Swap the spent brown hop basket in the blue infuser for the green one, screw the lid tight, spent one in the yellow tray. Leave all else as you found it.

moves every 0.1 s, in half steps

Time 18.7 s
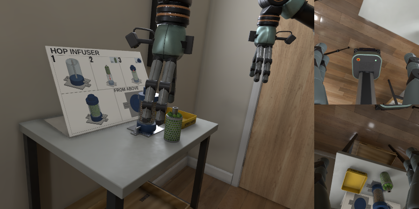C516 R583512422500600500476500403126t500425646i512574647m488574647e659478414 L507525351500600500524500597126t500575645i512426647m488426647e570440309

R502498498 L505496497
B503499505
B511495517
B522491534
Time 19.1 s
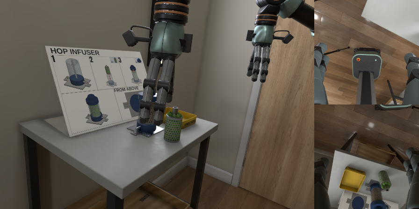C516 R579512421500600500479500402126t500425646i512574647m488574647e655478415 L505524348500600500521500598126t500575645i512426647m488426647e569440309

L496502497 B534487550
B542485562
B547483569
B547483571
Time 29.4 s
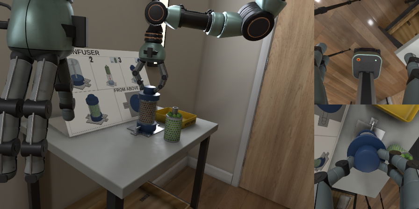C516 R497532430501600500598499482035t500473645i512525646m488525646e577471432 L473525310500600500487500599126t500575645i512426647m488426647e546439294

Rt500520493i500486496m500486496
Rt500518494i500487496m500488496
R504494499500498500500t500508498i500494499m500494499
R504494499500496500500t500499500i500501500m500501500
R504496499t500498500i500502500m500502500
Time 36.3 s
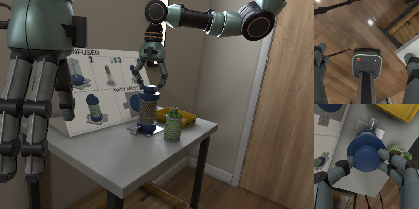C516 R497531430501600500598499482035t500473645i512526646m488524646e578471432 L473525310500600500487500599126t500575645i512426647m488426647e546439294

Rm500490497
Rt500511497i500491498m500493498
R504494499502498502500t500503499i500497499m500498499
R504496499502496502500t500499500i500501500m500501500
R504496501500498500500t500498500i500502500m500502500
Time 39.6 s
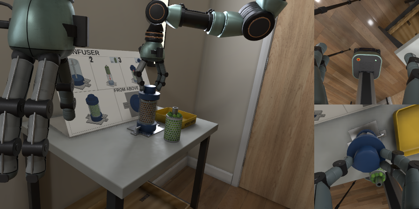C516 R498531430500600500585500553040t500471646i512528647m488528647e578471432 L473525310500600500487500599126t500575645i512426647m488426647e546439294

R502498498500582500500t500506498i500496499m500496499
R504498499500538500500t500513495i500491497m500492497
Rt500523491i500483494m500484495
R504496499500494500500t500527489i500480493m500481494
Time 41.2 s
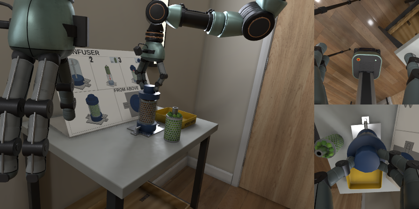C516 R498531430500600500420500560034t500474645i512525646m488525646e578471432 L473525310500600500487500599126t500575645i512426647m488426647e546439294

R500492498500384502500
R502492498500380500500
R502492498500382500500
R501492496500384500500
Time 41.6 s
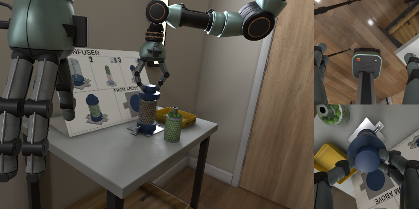C516 R498531430500600500404500470034t500474645i512525646m488525646e578471433 L473525310500600500487500599126t500575645i512426647m488426647e546439294

R503492496500382500500
R503492496500380500500
R503492496500380500500
R503492496500380500500
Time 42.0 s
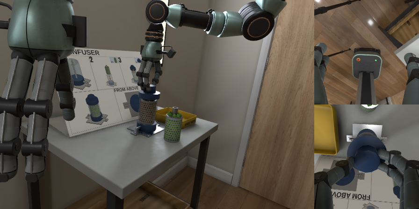C516 R498531431500600500459500409034t500474645i512525646m488525646e578471433 L473525310500600500487500599126t500575645i512426647m488426647e546439294

R503492496500382500500
R505492497500380500500
R505492497500382500500
R505492497500382500500t500524491i500481494m500483495
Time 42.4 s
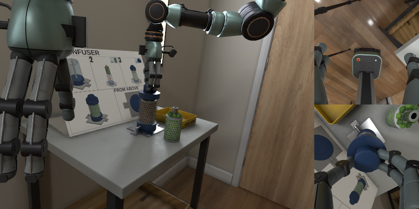C516 R497531430500600499542499409034t500474645i512525646m488525646e578470433 L473525310500600500487500599126t500575645i512426647m488426647e546439294

R505492497502384500500t500523492i500482495
R505492497502382500500t500522492i500483495m500484496
R505492497500384500500m500485496
R504492499500406500500t500521493i500484495m500486496
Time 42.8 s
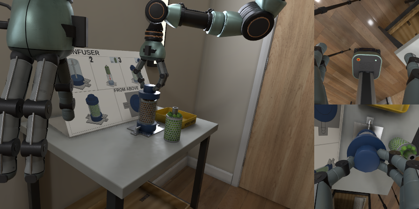C516 R497531430500600500595499470034t500473645i512525646m488524646e578471432 L473525310500600500487500599126t500575645i512426647m488426647e546439294

R504492499500452500500t500520493i500485495m500487496
Rt500520494i500485496
Rt500519494
Ri500486496m500488496
R504494499500498500500t500510497i500493498m500494498
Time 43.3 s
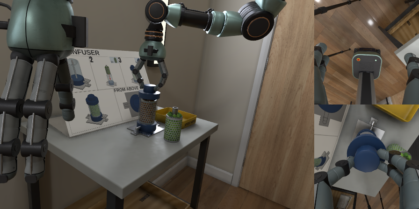C516 R497531430501600500598499482035t500473645i512525646m488525646e578471433 L473525310500600500487500599126t500575645i512426647m488426647e546439294

R504494499500496500500t500500499i500500499m500499500
R504496499t500499500i500501500m500501500
R504496499502502502500t500498500i500503500m500503500
R504498499502530500500t500497500i500504500m500504500
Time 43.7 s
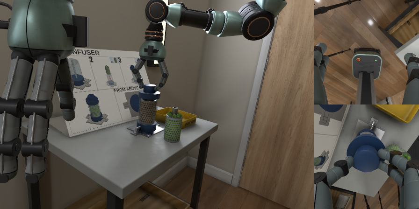C516 R498531430500600500599500484038t500471645i512527646m488526646e578471433 L473525310500600500487500599126t500575645i512426647m488426647e546439294

R502498498500572500500t500494500i500507500m500507500
R502498498500604500500t500494500
R502498500500618500500t500496500
R502498498500618500500t500499500
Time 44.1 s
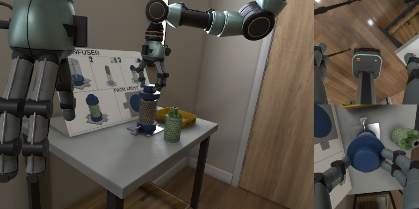C516 R498531430500600500568500427051t500465645i512533646m488532646e578471433 L473525310500600500487500599126t500575645i512426647m488426647e546439294

R502498498500618500500
R503498496500620500500m500501500
R502498498500618500500
R502496498500616500500t500505500i500495500m500495500
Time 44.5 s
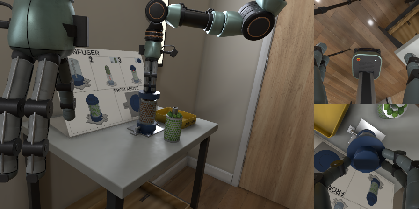C516 R498531430500600500490500400052t500465645i512533646m488533646e577471432 L473525310500600500487500599126t500575645i512426647m488426647e546439294

R502496498500618500500t500512500i500488500m500488500
R504496499500610500500t500512500
R504498499502574500500t500504500i500497500m500497500
R502498498502532500500t500510497i500494498m500494498
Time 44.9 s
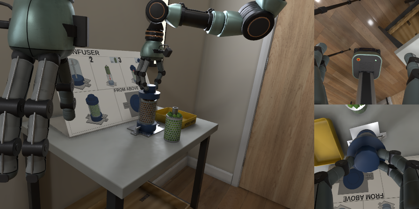C516 R498531430500600500427500432037t500472646i512526647m488526647e578470433 L473525310500600500487500599126t500575645i512426647m488426647e546439294

R502498498500506500500t500521492i500485495m500485495
R502498498500490500500t500526489i500481493m500481493
R502496498500448500500
R503496496500408502500t500527489i500478493m500478493
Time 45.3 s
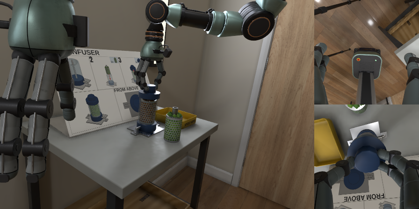C516 R498531430500600500434500425034t500474645i512525646m488525646e578471433 L473525310500600500487500599126t500575645i512426647m488426647e546439294

R503494496500384500500i500479493
R503494496500384500500
R503494496500382500500
R503494496500380500500
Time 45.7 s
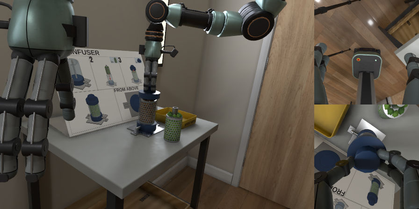C516 R498531430500600500511500401034t500474645i512525646m488525646e578470433 L473525310500600500487500599126t500575645i512426647m488426647e546439294

R503492496500380500500
R503492496500384500500
R503492496500382500500
R505492497500382500500
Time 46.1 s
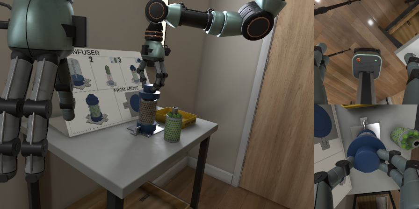C516 R497531430501600500582500443034t500474645i512525646m488525646e578470433 L473525310500600500487500599126t500575645i512426647m488426647e546439294

R505492497500406500500
R505492497500450500500
hold
hold
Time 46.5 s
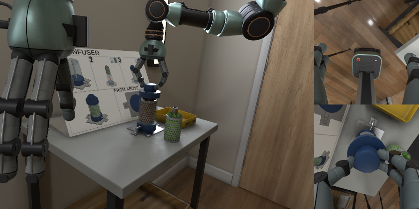C516 R498530430500600500598500483034t500474645i512525646m488525646e578470433 L473525310500600500487500599126t500575645i512426647m488426647e546439294

hold
hold
R502482500500498502500
R503466496500496502500
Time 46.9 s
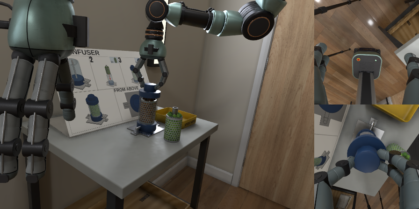C516 R498530430501600500598499482034t500474645i512525646m488525646e578470433 L473525310500600500487500599126t500575645i512426647m488426647e546439294

R499458482500494500500
R496464463500492500500
R489482431500492500500
R484502408
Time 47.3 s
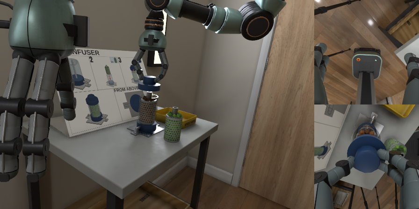C516 R496523423500600500599500488034t500474645i512525646m488525646e576471430 L473525310500600500487500599126t500575645i512426647m488426647e546439294

R482528398500510500500
R486554409502524500500
R491578430502522500500
R494594446500514500500
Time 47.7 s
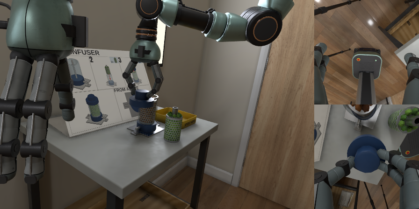C516 R493534405500600500597500477034t500474645i512525646m488525646e572477411 L473525310500600500487500599126t500575645i512426647m488426647e546439294

R496598459500508500500
R498600463500506502500
R498586475500504502500
R500570486500504502500
